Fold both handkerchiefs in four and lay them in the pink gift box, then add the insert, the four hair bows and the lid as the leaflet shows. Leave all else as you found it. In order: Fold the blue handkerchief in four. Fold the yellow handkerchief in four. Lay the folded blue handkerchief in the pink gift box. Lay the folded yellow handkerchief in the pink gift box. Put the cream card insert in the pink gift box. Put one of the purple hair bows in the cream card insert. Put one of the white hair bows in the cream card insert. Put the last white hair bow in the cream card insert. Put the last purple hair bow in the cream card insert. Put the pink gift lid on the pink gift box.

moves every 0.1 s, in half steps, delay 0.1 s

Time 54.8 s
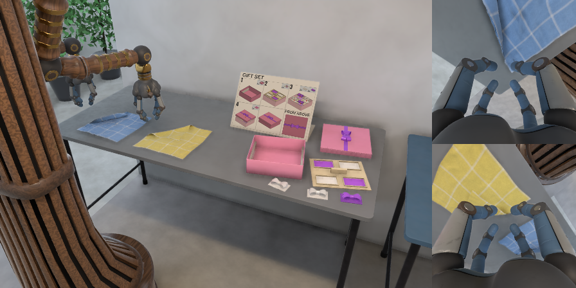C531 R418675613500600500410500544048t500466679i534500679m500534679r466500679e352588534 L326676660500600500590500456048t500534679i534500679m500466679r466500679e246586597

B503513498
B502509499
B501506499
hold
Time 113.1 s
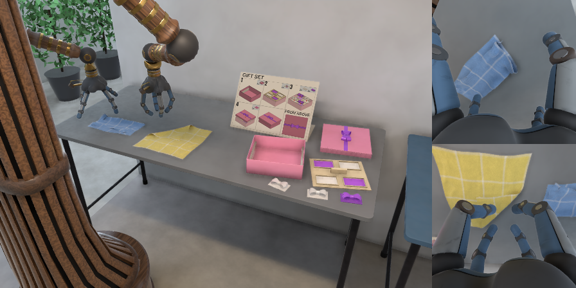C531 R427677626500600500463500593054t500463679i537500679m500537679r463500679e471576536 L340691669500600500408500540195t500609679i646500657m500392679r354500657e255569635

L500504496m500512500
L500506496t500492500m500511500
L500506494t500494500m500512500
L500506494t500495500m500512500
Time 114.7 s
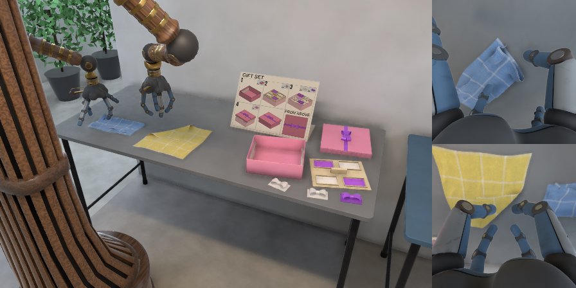C531 R427677626500600500463500593054t500463679i537500679m500537679r463500679e471576536 L340701666500600500409500542091t500562679i646500657m500451679r354500657e258573632

L498506498t500488500m500512500
L500504498t500487500m500506500
L500504496t500487500m500506500
Lt500487500m500503500
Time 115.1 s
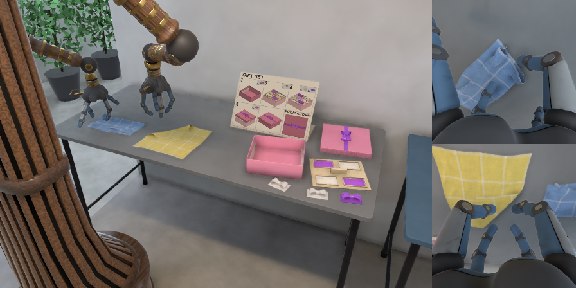C531 R427677626500600500463500593054t500463679i537500679m500537679r463500679e471576536 L340702665500600500409500542069t500548679i646500657m500460679r354500657e259574632

L500500496t500498499m500505499
Lt500490496i497500502m500516494r503500503
Lt500496500i500501500m500500499r501500500
Lt500492498i498500501m500508497r501500501
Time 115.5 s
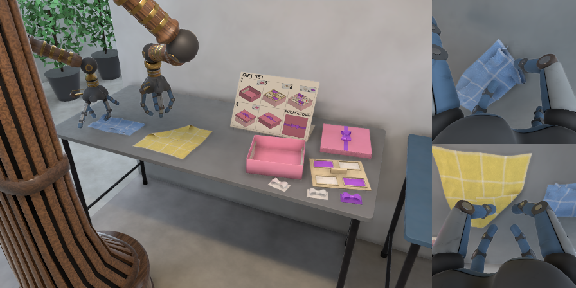C531 R427677626500600500463500593054t500463679i537500679m500537679r463500679e471576536 L340702665500600500409500542048t500538677i644500659m500470676r356500659e259574632

Lt500503502i502500498m500492503r498500498
L498504498t500500501i501500499m500498501r499500499
L498516498t500501502m500493503
L500522498m500496501r498500498
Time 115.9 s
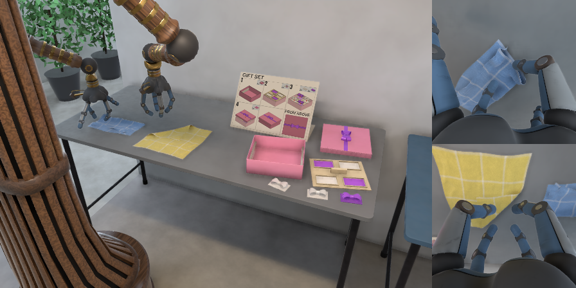C531 R427677626500600500463500593054t500463679i537500679m500537679r463500679e471576536 L340704665500600500409500542053t500538679i646500657m500465678r357500661e260575631

L500520498
L500514498
L500506498
L500504498t500495500m500504501r498500498
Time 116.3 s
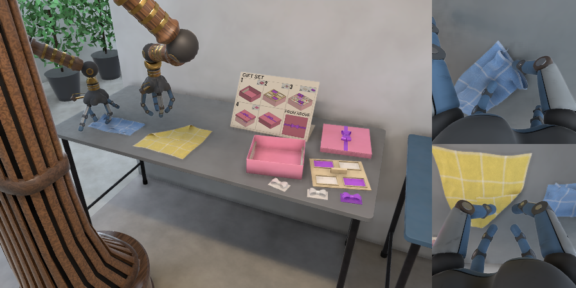C531 R427677626500600500463500593054t500463679i537500679m500537679r463500679e471576536 L340707665500600500409500542055t500537679i646500657m500463678r356500659e262576631

L502504498
L502504496500502500500t500495500
L502504496t500495500m500504501
L502504496t500495500m500504501
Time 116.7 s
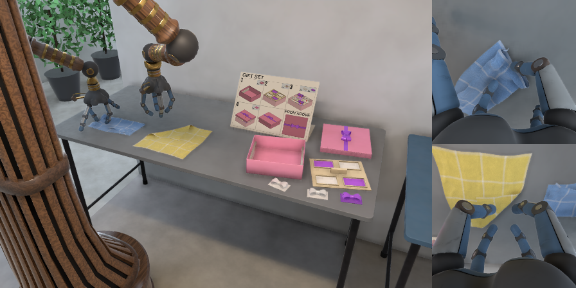C531 R427677626500600500463500593054t500463679i537500679m500537679r463500679e470576536 L341707665500600500410500543044t500532679i646500657m500468678r357500661e262576631

L502504496t500495500m500504501
L502504494t500495500m500504500
Lt500495500m500504500
L502504496t500495500m500504501
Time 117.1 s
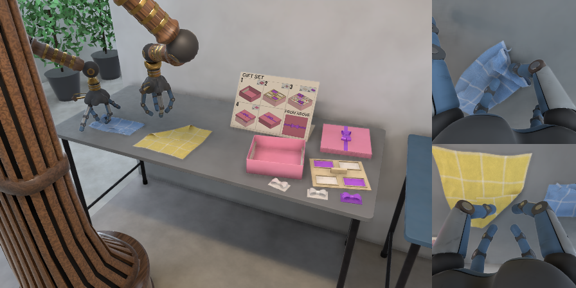C531 R427677626500600500463500593054t500463679i537500679m500537679r463500679e470576536 L341707665500600500409500542032t500526679i646500657m500474678r357500661e263576631

L502504494t500495500
L502504494t500495500m500503501
L502504494t500495500m500504501
L504504494t500495500
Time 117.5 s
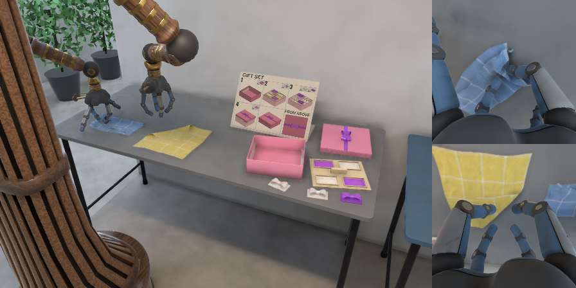C531 R427677626500600500463500593054t500463679i537500679m500537679r463500679e471576536 L342707664500600500409500542020t500519679i646500657m500480678r357500661e263576631

Lt500496500m500503501
L502504496t500496500m500504501
L502504496t500496500
L502504494t500496500m500503501
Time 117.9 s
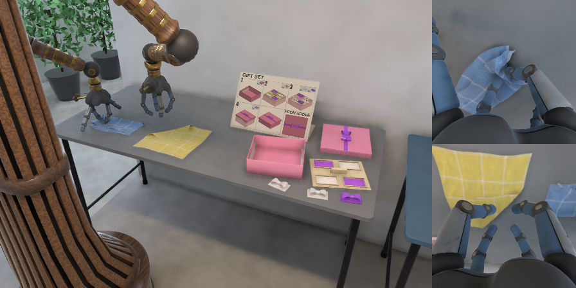C531 R427677626500600500463500593054t500463679i537500679m500537679r463500679e471576536 L343707664500600500409500543008t500514679i646500657m500486678r357500661e264576631

L502504494t500496500m500503501
L504504494t500496500m500503501
L504504494t500496500m500504501
Lt500495500m500504501
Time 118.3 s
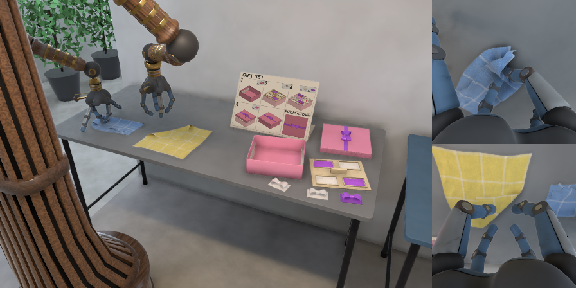C531 R427677626500600500463500593054t500463679i537500679m500537679r463500679e471576536 L343707664500600500409500543002t500511680i646500657m500490679r357500661e264577631

Lt500498499m500502500
Lt500487493i497500503m500515491r499500499
Lt500477485i493500506m500529479r502500502
Lt500470480i493500506m500538470r506500505
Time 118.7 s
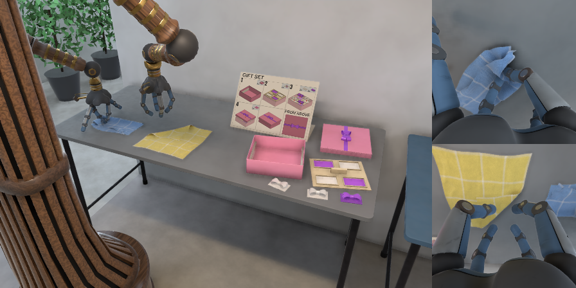C531 R427677626500600500463500593054t500463679i537500679m500537679r463500679e470576536 L344707664500600500410499543000t500511680i644500659m500491679r359500662e264577631

Li492500506m500538470r508500506
Li492500506r509500506
L502502496500500500500i492500506r507500505
L502486496502500504500i492500505r508500505
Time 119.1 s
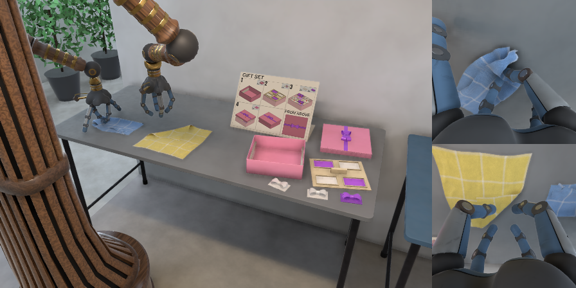C531 R427677626500600500463500593054t500463679i537500679m500537679r463500679e471576536 L344707664499600500410499543000t500510680i634500667m500491679r368500669e265577631

L502466496506500508500i492500505r508500505
L500452496505500512500i492500505
L500446496505498512500i492500505r505500503
L502452498505500512500i491500505r504500502
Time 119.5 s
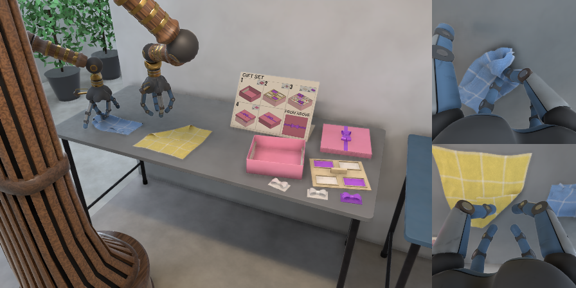C531 R427677626500600500463500593054t500463679i537500679m500537679r463500679e471576536 L344698663492600504410491542000t500510680i625500673m500491679r376500673e264574634

L500462498503500510500i494500503r504500502e513484523
L500480498502500506500i496500502
L500494498i497500501r503500501
Li497500501
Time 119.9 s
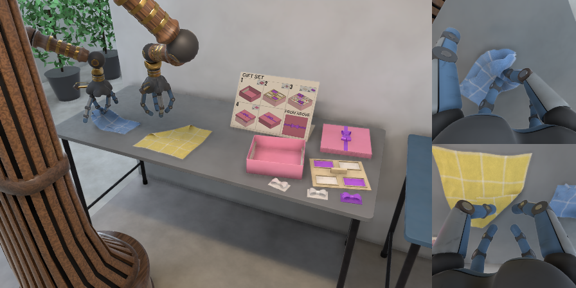C531 R427677626500600500463500593054t500463679i537500679m500537679r463500679e471576536 L344693663487599506410486542000t500510680i619500676m500491679r380500675e265572637

Lr503500501
L498492498502500502500i498500501r503500501
L496468500504500506500r503500501
L492440502507500514500
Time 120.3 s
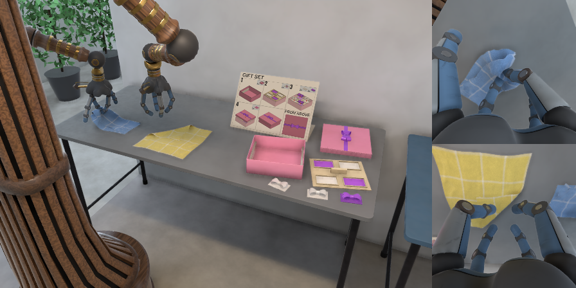C531 R427677626500600500463500593054t500463679i537500679m500537679r463500679e471576536 L343688664484598508411482542000t500510680i616500677m500491679r384500677e264571638

L488414503509500520500
L488398503511500525500
L488392505513500527500
L486392505511500527500
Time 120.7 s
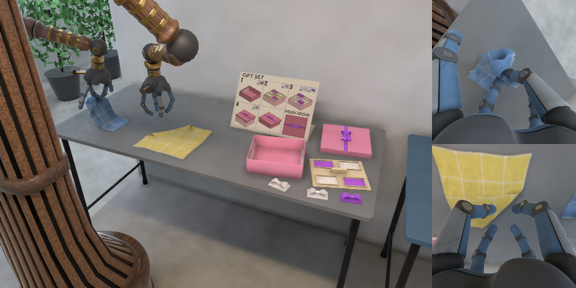C531 R427677626500600500463500593054t500463679i537500679m500537679r463500679e471576536 L340669665469594516415465540000t500510680i615500677m500491679r385500677e265564645

L486392503511500529500e534460542
L496406500511498527500e546468538
L531458486507498518500
L562510467
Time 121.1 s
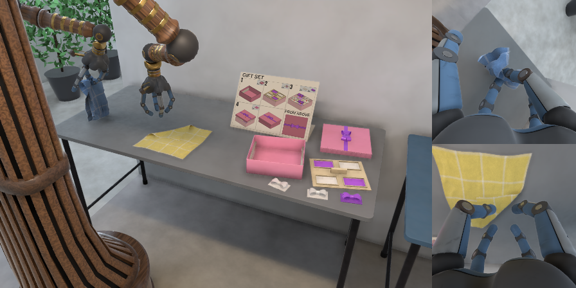C531 R427677626500600500463500593054t500463679i537500679m500537679r463500679e471576536 L340651665454586521422450536000t500510680i615500677m500491679r385500677e273558651

L578542460500500502500
L582556460498502496500
L580560458493502484500
L576562460489500473500
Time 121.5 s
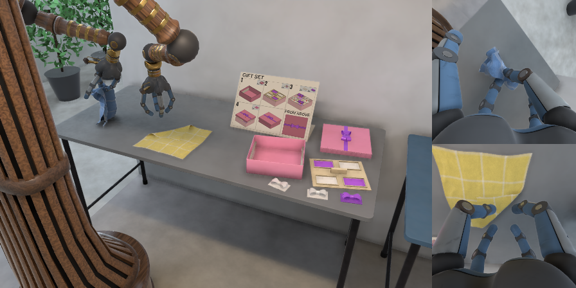C531 R427677626500600500463500593054t500463679i537500679m500537679r463500679e471576536 L359662657457588519420453538000t500510680i615500677m500491679r385500677e289566647

L572566464488500469500
L566570467486500465500e503528472
L549574475486500463500
L531574486486502465500
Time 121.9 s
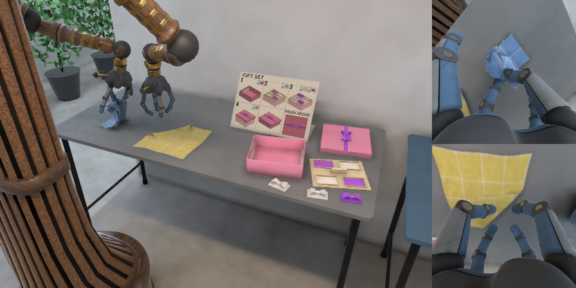C531 R427677626500600500463500593054t500463679i537500679m500537679r463500679e471576536 L373678649478597509412477541000t500510680i615500677m500491679r385500677e291573640

L500564498488502469500
L478546509491500476500
L482522507
hold
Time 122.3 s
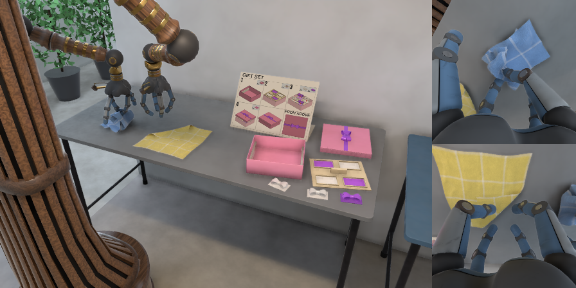C531 R427677626500600500463500593054t500463679i537500679m500537679r463500679e471576536 L373689650494600503410494542000t500510680i615500677m500491679r385500677e282577635

L498498500
hold
hold
hold
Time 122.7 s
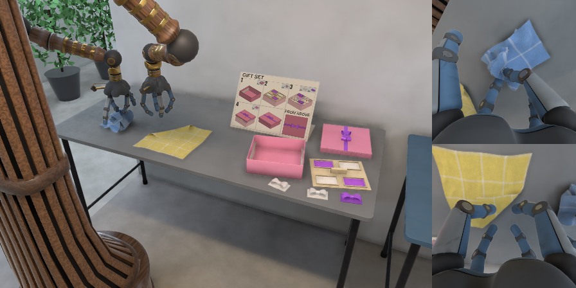C531 R427677626500600500463500593054t500463679i537500679m500537679r463500679e471576536 L373689650495600503410494542000t500510680i615500677m500491679r385500677e281577635

hold
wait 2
L498500500
hold
hold
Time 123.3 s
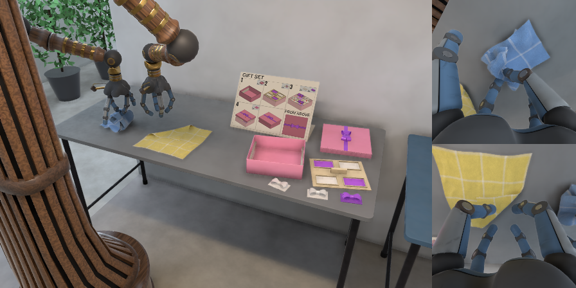C531 R427677626500600500463500593054t500463679i537500679m500537679r463500679e471576536 L373689650495600503410494542000t500510680i615500677m500491679r385500677e281577635

L496500500
L477506513498504498500
L458512530498508496500
L444516541498512496500
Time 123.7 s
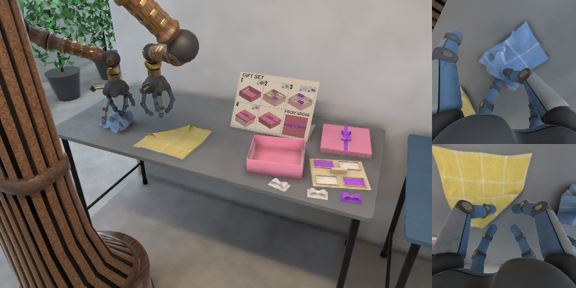C531 R427677626500600500463500593054t500463679i537500679m500537679r463500679e471576536 L368691653496600502411496545000t500510680i615500677m500491679r385500677e277576636

L438518543498512496500
L437518547498512496500
L442522543498512496500
L461534528498508498500e496494506
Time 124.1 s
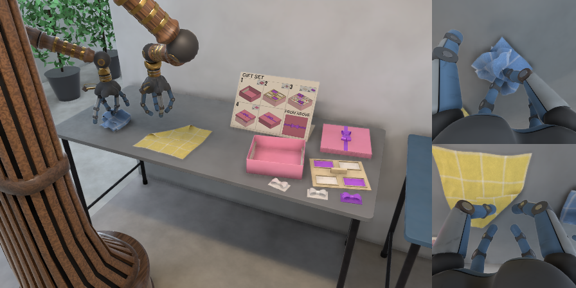C531 R427677626500600500463500593054t500463679i537500679m500537679r463500679e471576536 L355695664499600501415499553000t500510680i615500677m500491679r385500677e269573636

L484546509498504500500
L500548500500502500500
L506542496i501500499m500537471
L502524494t500485488i508500496m500523482r492500496
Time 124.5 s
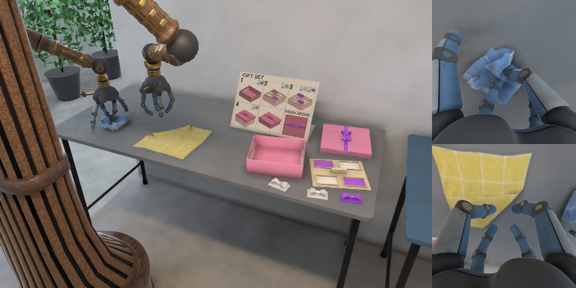C531 R427677626500600500463500593054t500463679i537500679m500537679r463500679e471576536 L354706665499600500417500555000t500510680i615500677m500491679r385500677e273576635

L496506500t500512498i519500490m500492496r483500491
L492502502t500526500i521500487m500472500r474500484
L492500502t500526500i516500489m500467501r482500489
L494498502t500522501i513500490r485500489
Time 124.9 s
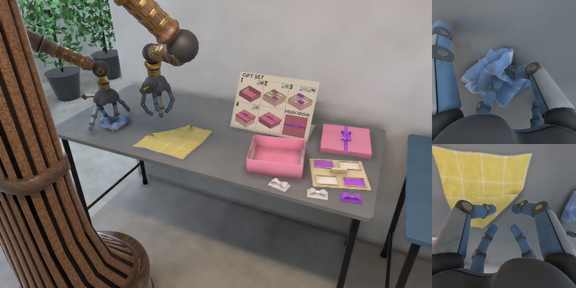C531 R427677626500600500463500593054t500463679i537500679m500537679r463500679e471576536 L353707665500600500417500555037t500530678i635500666m500472677r362500664e273576635

L494498502t500514500i511500492m500486501r492500493
L496498502t500506500m500493501
L496498500t500500501i503500497m500495501
L494498500m500496502
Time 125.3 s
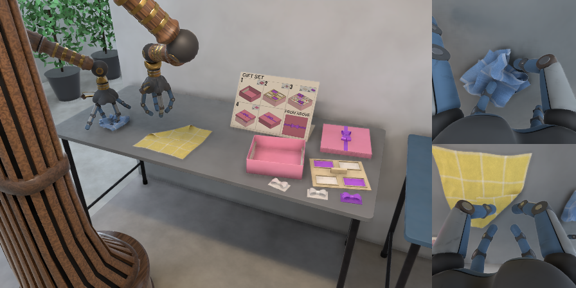C531 R427677626500600500463500593054t500463679i537500679m500537679r463500679e471576536 L351707666500600500417500555063t500541679i644500660m500459678r358500661e272576635

L494498502t500498500i502500498r497500497
L494500502i505500496m500499502r497500497
L494500502i505500496r497500497
L494500502i503500497m500501501r497500497
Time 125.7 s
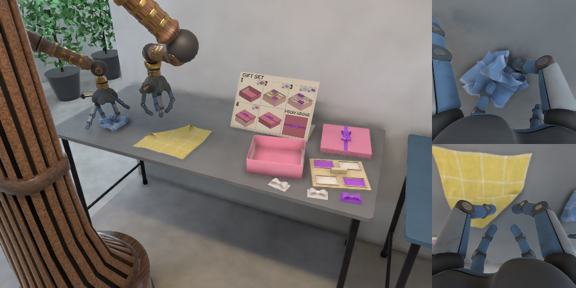C531 R427677626500600500463500593054t500463679i537500679m500537679r463500679e471576536 L351706667500600500417500555063t500540679i646500658m500457680r360500663e271575635

L494502504r497500497
L492502504m501502500r497500497
L492502504i503500497m500502500r497500497
L492502502
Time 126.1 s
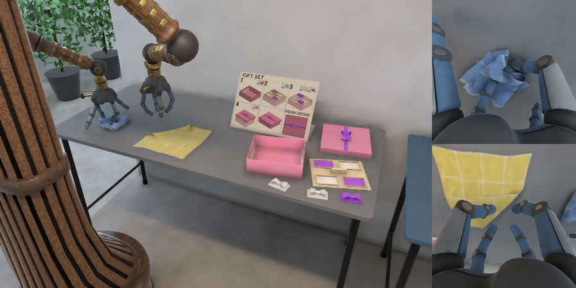C531 R427677626500600500463500593054t500463679i537500679m500537679r463500679e471576536 L350706667500600500417500555061t500540679i643500660m500459679r362500664e271575635

L492500502m500502499
hold
hold
L500500498m501501500r494500495
